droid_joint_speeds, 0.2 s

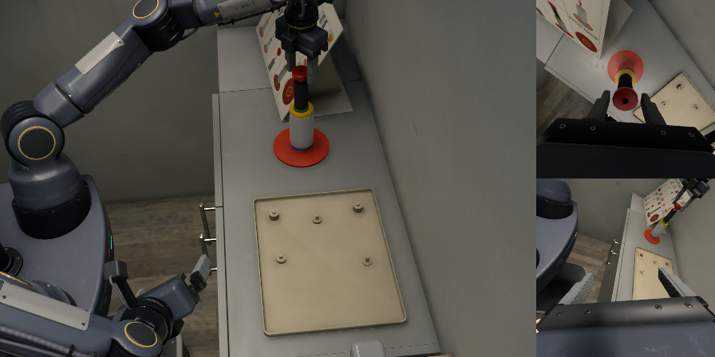R joints 28 -1 4 118 38 73 28, 347 -192 271, 16 81 -57, 89 13 43, 110. L joints 23 61 74 38 100 -108 46, 626 321 241, 0 0 -100, 60 -80 0, 52. Torso joints 504. Base. Camera 478 -696 1074, 4 65 -76, 99 -11 -4

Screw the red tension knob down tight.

[0.00, 0.00, 0.00, 0.00, 0.00, 0.00, 0.00, 0.00, 0.00, 0.01, 0.00, -0.02, 0.00, -0.01, -0.02, 0.76, 0.000, 0.000, 0.000, 0.00]
